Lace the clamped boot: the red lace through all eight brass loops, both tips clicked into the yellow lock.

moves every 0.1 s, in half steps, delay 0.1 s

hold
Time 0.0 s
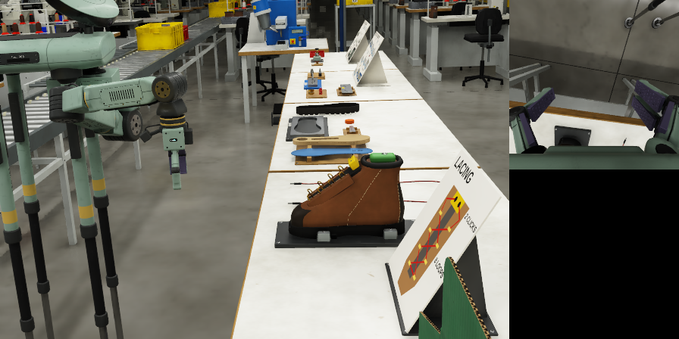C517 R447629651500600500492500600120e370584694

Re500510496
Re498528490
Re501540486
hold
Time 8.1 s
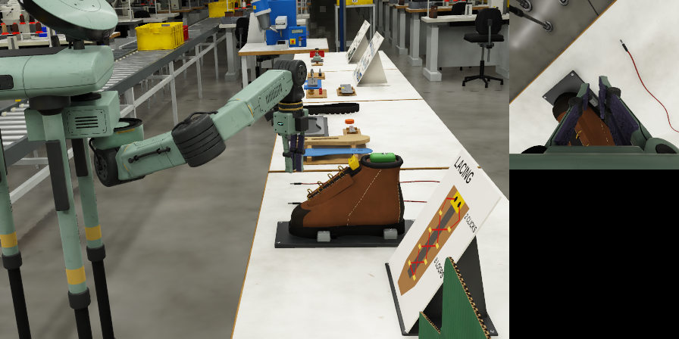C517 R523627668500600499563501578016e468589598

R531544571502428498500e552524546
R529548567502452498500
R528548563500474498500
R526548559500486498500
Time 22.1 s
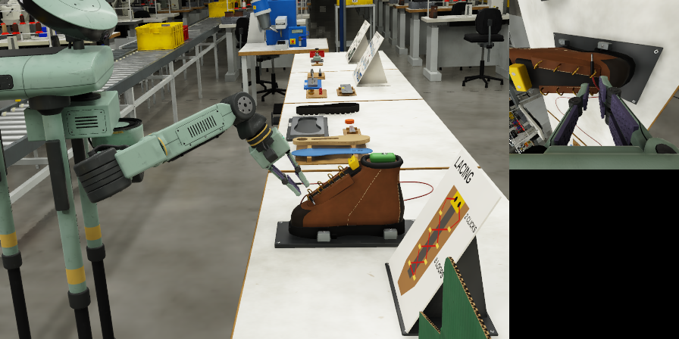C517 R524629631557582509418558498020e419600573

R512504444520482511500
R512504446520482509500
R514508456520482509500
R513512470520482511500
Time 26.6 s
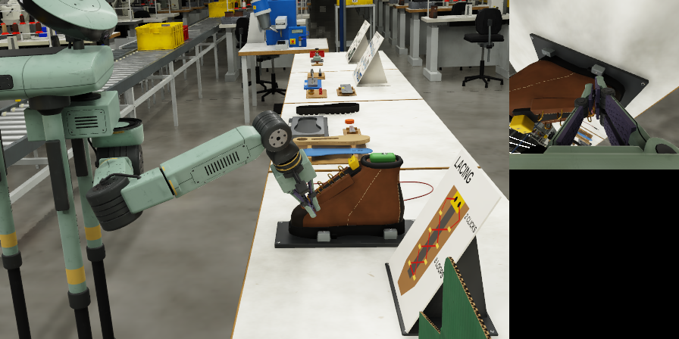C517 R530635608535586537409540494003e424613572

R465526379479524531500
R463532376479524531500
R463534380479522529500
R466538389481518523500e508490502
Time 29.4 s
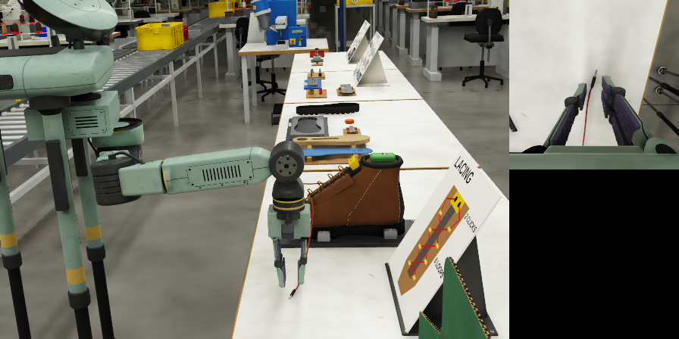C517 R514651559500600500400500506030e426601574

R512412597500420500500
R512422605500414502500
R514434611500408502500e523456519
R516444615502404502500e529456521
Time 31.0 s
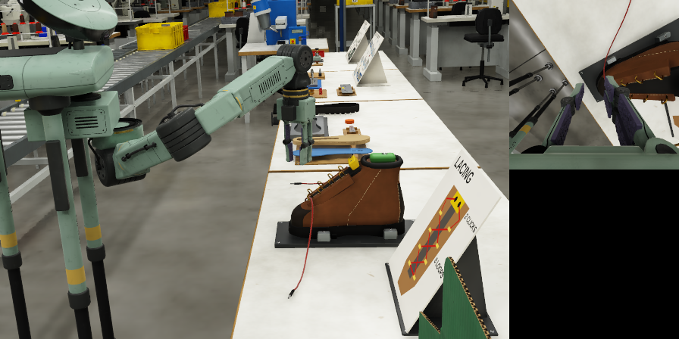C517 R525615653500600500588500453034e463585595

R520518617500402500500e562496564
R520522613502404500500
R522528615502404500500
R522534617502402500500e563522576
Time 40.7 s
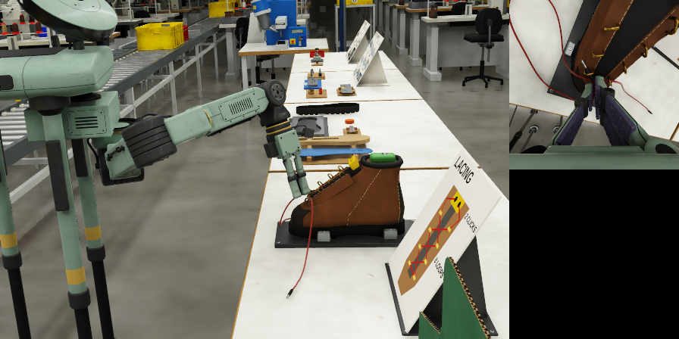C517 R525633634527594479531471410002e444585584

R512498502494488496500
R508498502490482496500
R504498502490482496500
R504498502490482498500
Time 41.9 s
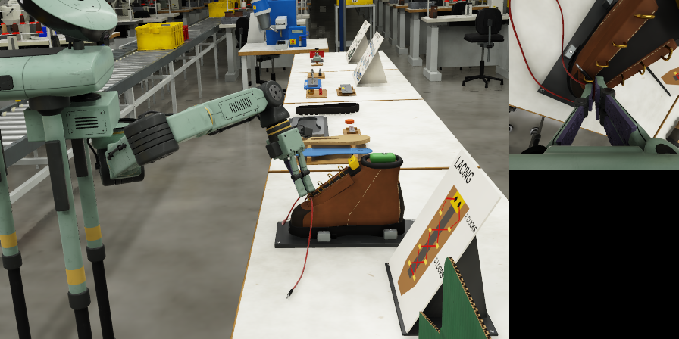C517 R527633635534591475545461420003e444584585

hold
hold
R498494500
R494488500
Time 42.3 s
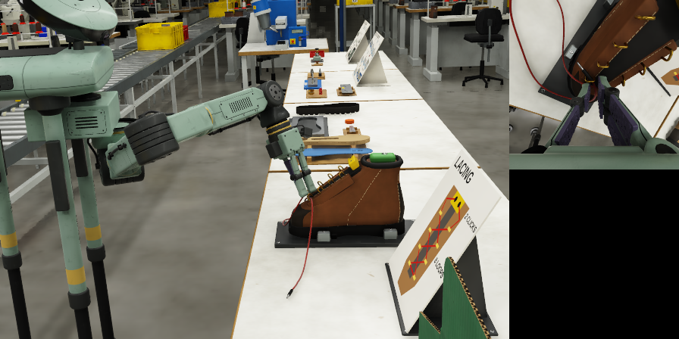C517 R527633635534591475546461420013e444584585

R490486500496490500500
R490490500492478498500
R492492500488464494500
R494494498486456491500
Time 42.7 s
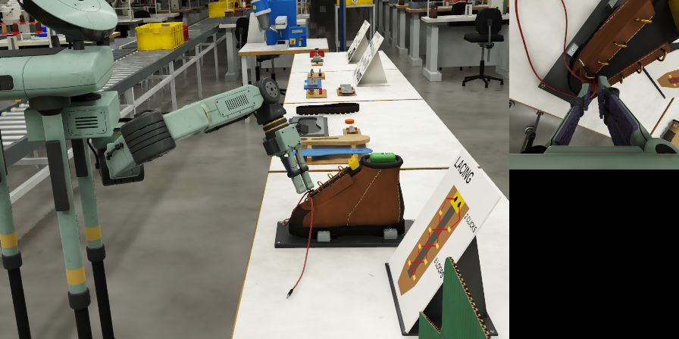C517 R526630635537590476551459425013e442583584

R494496498484452491500
R494498500482452491500
R496498500486460493500
R496498500488466496500
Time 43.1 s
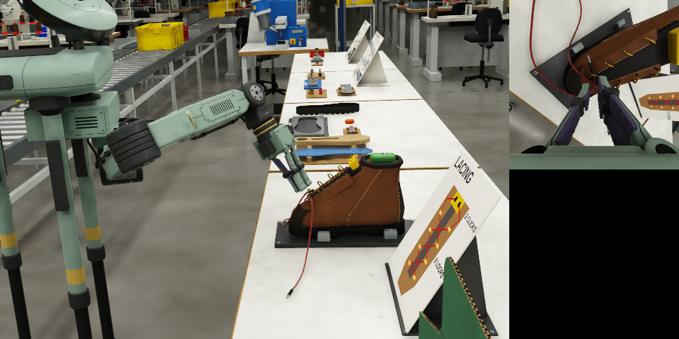C517 R524629635551584481571446454013e433588579

R498498498492478498500
R500498500496488498500
R500500500
hold
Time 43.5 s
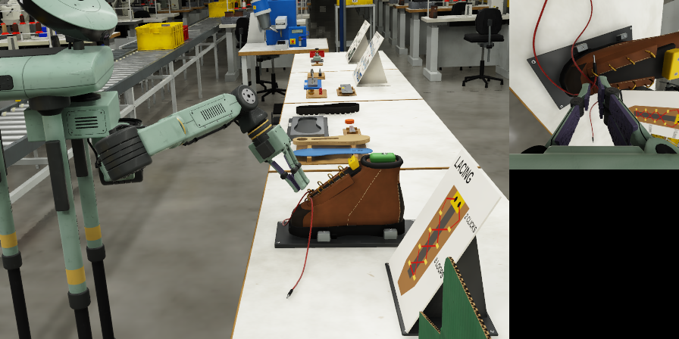C517 R524629635555582484575443467013e430590578

R500500500500500500500
R500500500
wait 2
R504502510492502500512
R507506522484506497500e545474522
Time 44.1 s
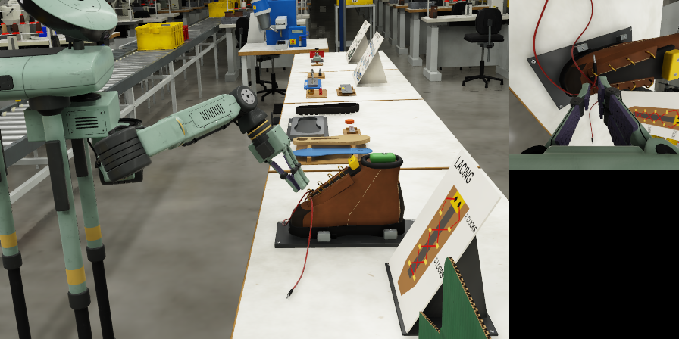C517 R524629635555581483575442468013e431589578

R513510539472512495500e585474535
R516512549462514495500e612464558
R518512555458516494500e619446583
R518510557456516492500e618438603
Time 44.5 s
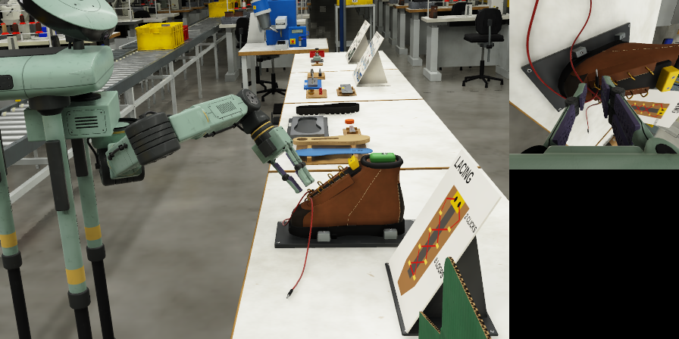C517 R527632645556572459570433476025e451581590

R518510545454518492500e610448608
R517510529456516492500
R514508513464514493500
R508506500476510495500
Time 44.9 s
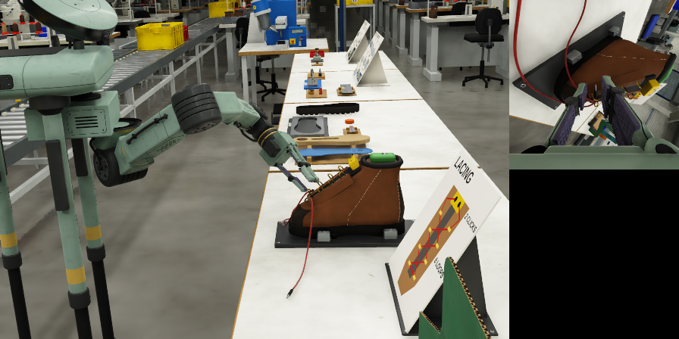C517 R530633651554554436564424489025e467574607

R504504494486506497500
hold
R500502498498500500500
hold
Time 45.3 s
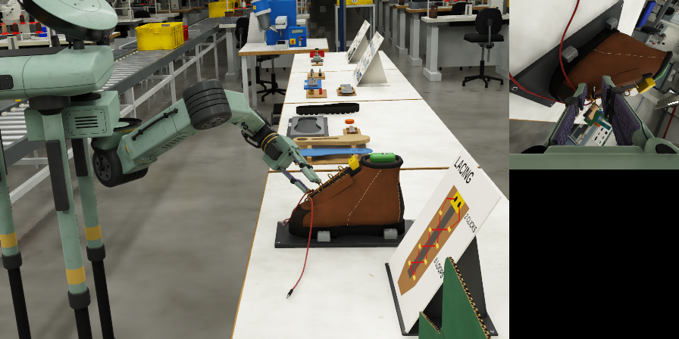C517 R531634651552547429562422494025e473573614

hold
hold
R502504494500500500489
R504506490
R506508488
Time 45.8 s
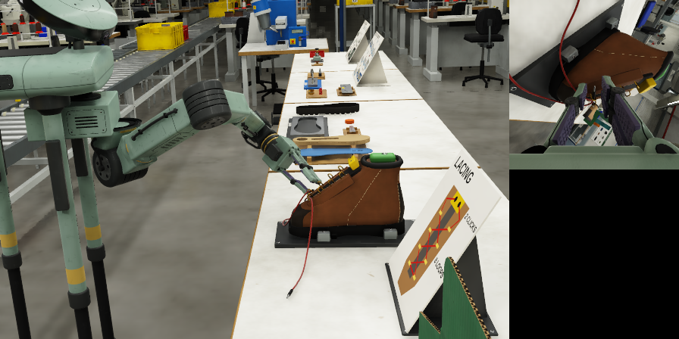C517 R531635650552547429562422494024e472573614

R508508488
R506506488
R506504492
R504504496
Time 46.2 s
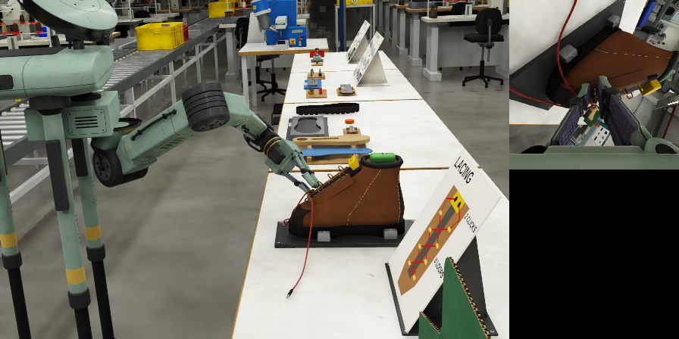C517 R533636647552547429562422494014e472574613

R502502498
hold
R500500500500500500487
hold
hold
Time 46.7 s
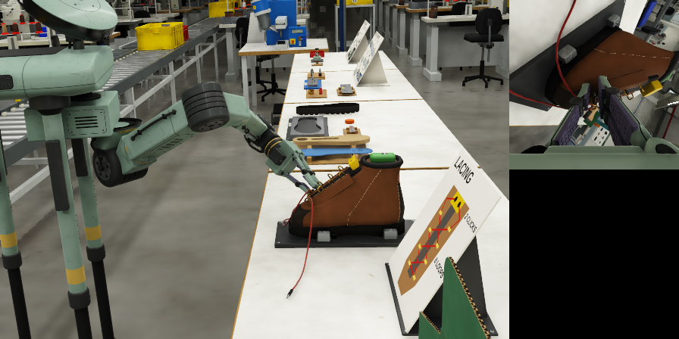C517 R533636647552547429562422494014e472574612

hold
hold
hold
hold
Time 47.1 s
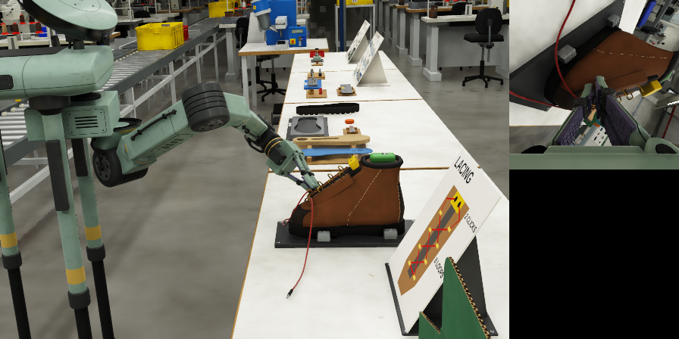C517 R533636647552546429562422494004e472574612

hold
hold
hold
R500502506502500502500
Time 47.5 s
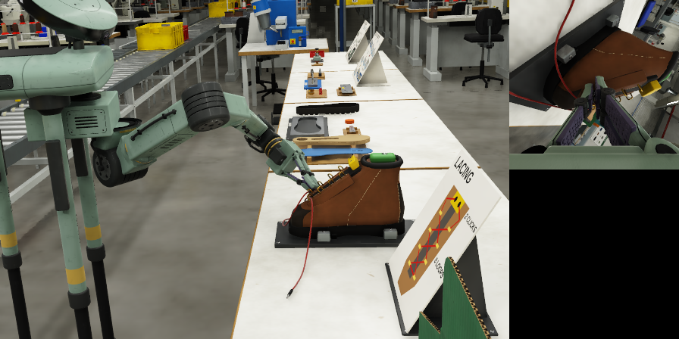C517 R534636647553546429562421495003e472574612

R501500516
R503498534506498506500
R504498552511496514500
R507502576521494525500
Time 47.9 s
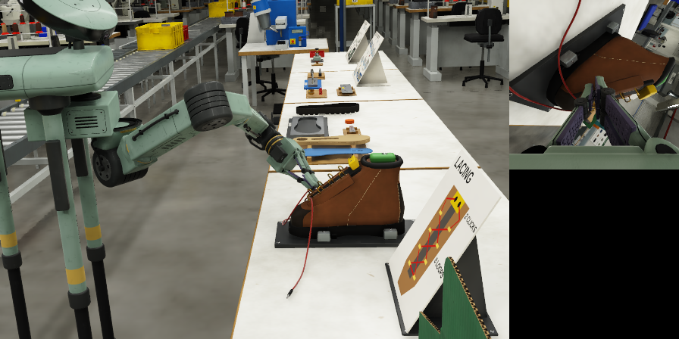C517 R534636651552550430564424494003e473574614

R508510600529488537500
R508520618534484545500
R507526626536482547500e551550540
R507530630538482547500
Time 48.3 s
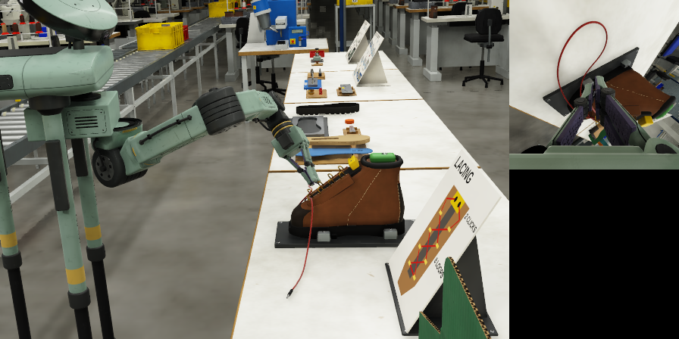C517 R535639673539576448584447487003e480578620

R507532622534484543500
R505536620531486537500
R506540612525488529500
R506542606521490525500
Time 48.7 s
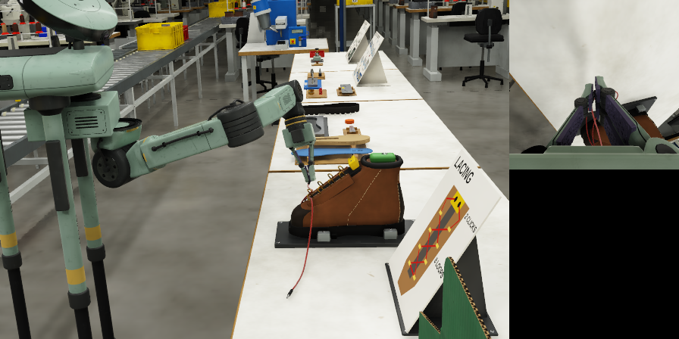C517 R536645699518594470597478488003e490589632

R506544604519490525500e527526573
R505540588517492521500e520518563
R503534566515494517500
R501530524510496510500
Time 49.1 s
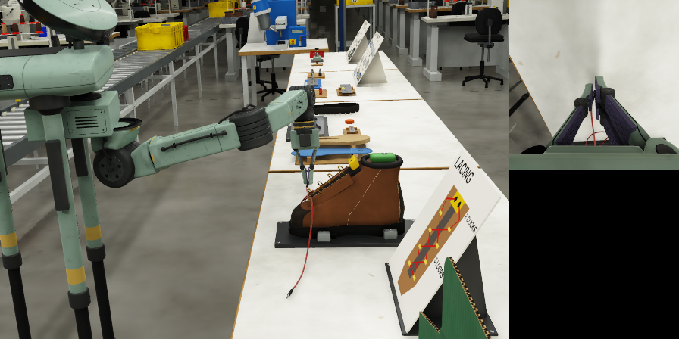C517 R536654719502598482600497492003e496596647

R500524490
R499516474502500500500
R499510476500500500510
R501506486500500500500
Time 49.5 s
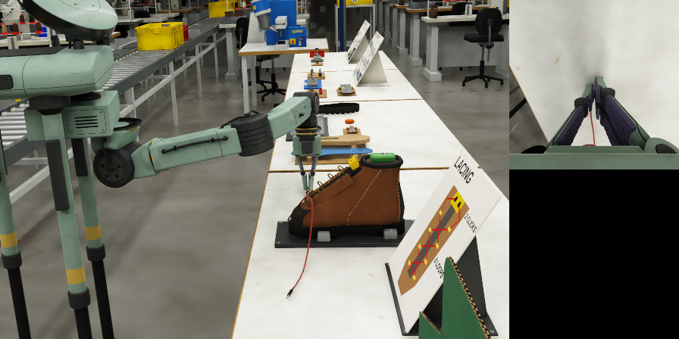C517 R536658718499599486600500494003e497600646

hold
hold
hold
hold
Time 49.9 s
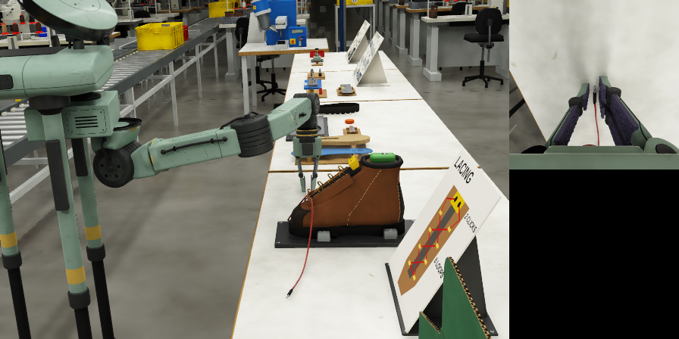C517 R536659717499599486600500494016e497600645

hold
R498494494500500500518
R499488486
R497486472506500498500
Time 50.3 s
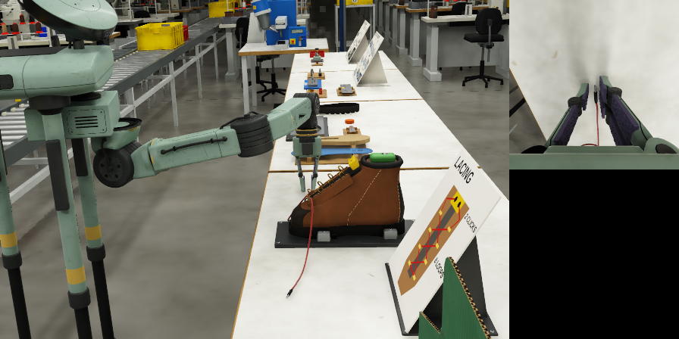C517 R536658716499599486600500494024e496599644

R498488456510500498500
R496494444514500499500
R494500442516500501500
R496502450514500501500
